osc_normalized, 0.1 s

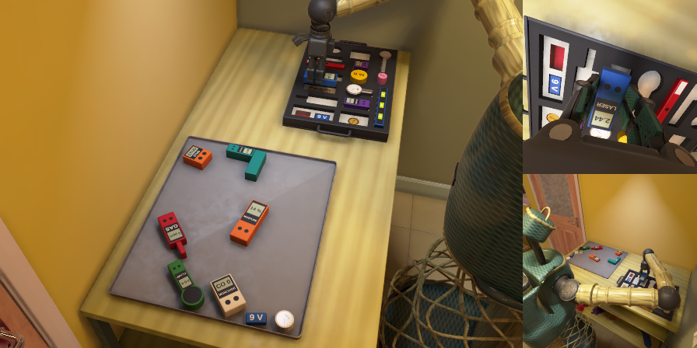R 678 -412 904, 0 0 -100, 14 -99 0, 44. Base. Camera 326 936 1899, 26 -63 -73, -93 -38 0

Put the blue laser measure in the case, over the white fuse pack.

[0.004, -0.025, -0.055, 0.000, 0.000, 0.000, 0.31, 0.000, 0.000, 0.000]
